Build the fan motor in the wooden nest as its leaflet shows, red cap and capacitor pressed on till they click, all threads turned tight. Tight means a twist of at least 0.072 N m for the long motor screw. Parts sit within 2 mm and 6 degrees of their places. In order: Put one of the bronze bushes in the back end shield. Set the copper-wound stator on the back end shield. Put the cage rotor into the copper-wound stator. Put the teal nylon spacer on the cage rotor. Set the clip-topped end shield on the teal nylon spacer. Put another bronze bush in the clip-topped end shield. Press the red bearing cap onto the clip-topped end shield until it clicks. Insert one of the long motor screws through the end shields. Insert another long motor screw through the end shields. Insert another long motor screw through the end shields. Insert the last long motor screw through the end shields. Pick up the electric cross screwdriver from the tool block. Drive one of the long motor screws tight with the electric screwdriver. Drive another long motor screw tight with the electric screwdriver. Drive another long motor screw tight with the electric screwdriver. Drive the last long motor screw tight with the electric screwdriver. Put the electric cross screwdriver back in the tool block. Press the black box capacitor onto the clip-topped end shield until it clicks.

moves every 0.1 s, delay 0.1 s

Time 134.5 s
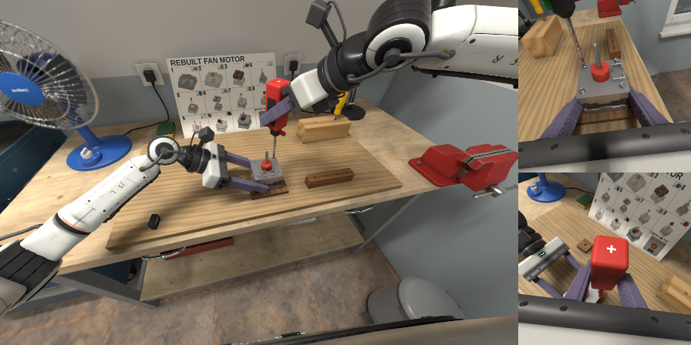C546 R506555353450569553572499570042e609513288 L501597340582554519523500403082e399579271

R500500500500497500500
R500497500500496500500
R500494500500497500500
R500490500
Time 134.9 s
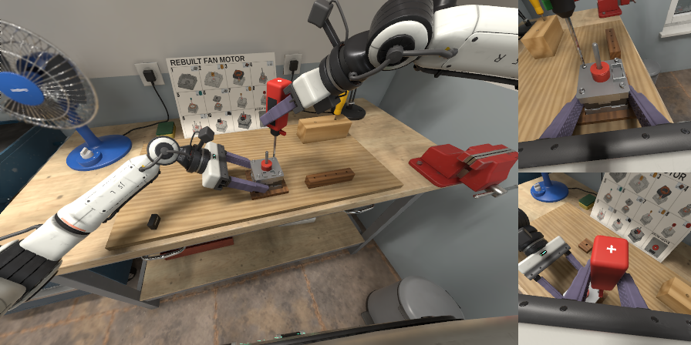C546 R506555353447569550569500572042e610514288 L501597340582554519523500403082e399579271

R500487498
R502489489500501500500
R505492479500503500500e508493489
R507495470500504500500e511494486
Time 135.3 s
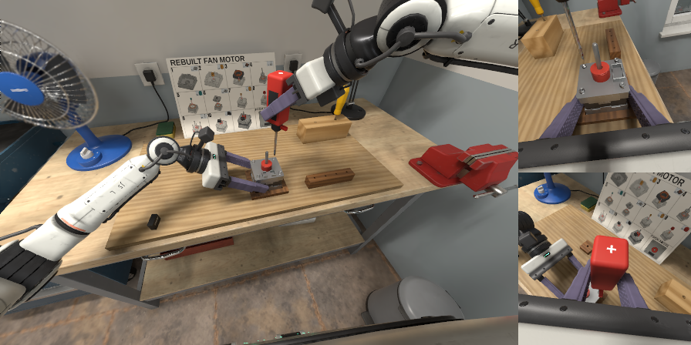C546 R507551350448569551569500572042e611512285 L501597340582554519523500403082e399579271

R508499467500504500500e512497486
R506505477e509500490
R503510489499501500500
R501509496
